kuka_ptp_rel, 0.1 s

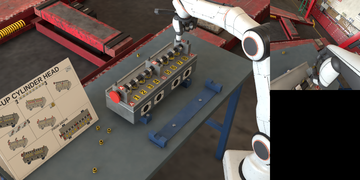R joints 57 21 85 -46 57 40, 372 -616 187, 0 0 -100, -12 -99 0, 0, tips 22 50 155, 28 79 158, 9 63 99, -14 58 88, -31 58 80. Torso joints 416. Base. Camera 478 805 1178, 5 -73 -68, -100 -7 0

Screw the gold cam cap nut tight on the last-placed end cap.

SET_thumb({thumb_x -0.4, thumb_y -3.6, thumb_z 1.0})
SET_index({index_x -1.3, index_y 3.7, index_z 1.4})
